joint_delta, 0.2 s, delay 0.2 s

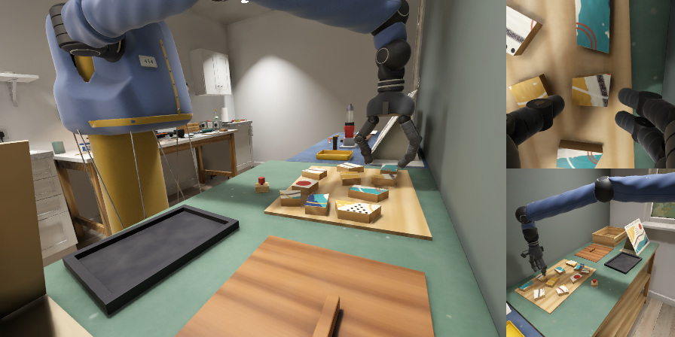R joints 92 8 -110 52 -75 14 149, 986 -42 83, 0 0 -100, 97 -23 0, 62, tips 0 -43 176, 15 42 178, -15 42 178. Torso joints 727. Camera 929 -769 242, -43 87 -25, 90 42 -7

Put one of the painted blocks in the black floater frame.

R493496499492504498498501t500500500i500501500m500501500
